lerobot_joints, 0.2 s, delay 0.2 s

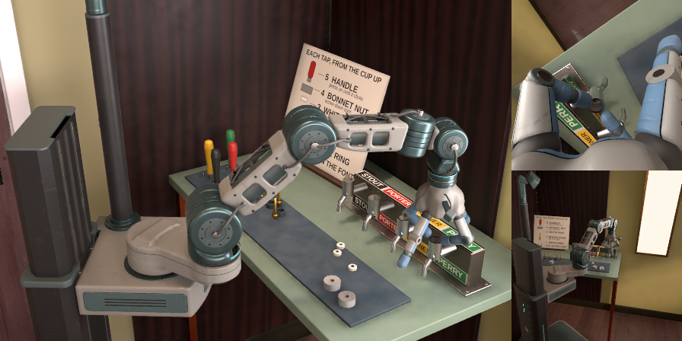R joints 31 -42 41 63 0 76 -126, 680 9 113, 0 0 -100, -73 68 0, 25, tips 0 -22 128, 120 0 142, 0 22 127, -121 0 141. Torso joints 559. Base. Camera 382 -1356 1011, -6 88 -46, 100 6 -2
{"j1.pos": 30.9, "j2.pos": -42.1, "j3.pos": 40.9, "j4.pos": 62.6, "j5.pos": 0.0, "j6.pos": 76.4, "j7.pos": -125.7, "grip.pos": 16, "thumb_x.pos": 0.0, "thumb_y.pos": -22.3, "thumb_z.pos": 127.7, "index_x.pos": 120.3, "index_y.pos": 0.0, "index_z.pos": 141.5, "middle_x.pos": 0.0, "middle_y.pos": 22.2, "middle_z.pos": 127.5, "ring_x.pos": -120.7, "ring_y.pos": 0.0, "ring_z.pos": 140.9, "t1.pos": 559.4, "forward.pos": 0.0, "left.pos": 0.0, "turn_left.pos": 0.0}

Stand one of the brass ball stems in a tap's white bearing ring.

{"j1.pos": 30.3, "j2.pos": -41.3, "j3.pos": 40.2, "j4.pos": 61.6, "j5.pos": 0.0, "j6.pos": 78.0, "j7.pos": -125.9, "grip.pos": 16, "thumb_x.pos": 0.0, "thumb_y.pos": -22.4, "thumb_z.pos": 127.9, "index_x.pos": 123.8, "index_y.pos": 0.0, "index_z.pos": 138.2, "middle_x.pos": 0.0, "middle_y.pos": 22.3, "middle_z.pos": 127.4, "ring_x.pos": -123.7, "ring_y.pos": 0.0, "ring_z.pos": 137.9, "t1.pos": 559.5, "forward.pos": 0.0, "left.pos": 0.0, "turn_left.pos": 0.0}
